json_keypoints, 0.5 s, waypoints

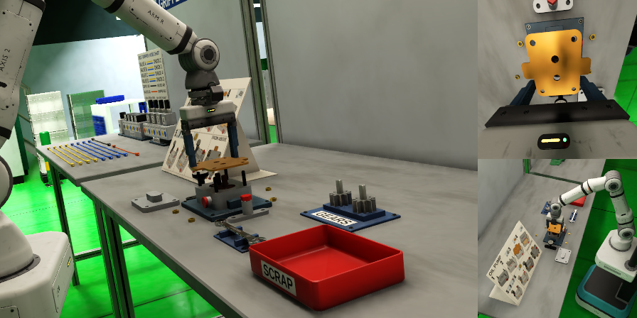R 497 220 107, 0 1 -100, -97 -25 0, 90. Camera 355 -971 301, 16 97 -17, 97 -18 -13
{"arm": {"points": [496.9, 218.9, 227.0, 550.2, 233.5, 107.2, 444.2, 205.6, 106.8]}}

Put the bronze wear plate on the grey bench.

{"arm": {"points": [554.2, 226.3, 238.4, 602.5, 239.0, 118.4, 506.2, 213.6, 118.3]}}
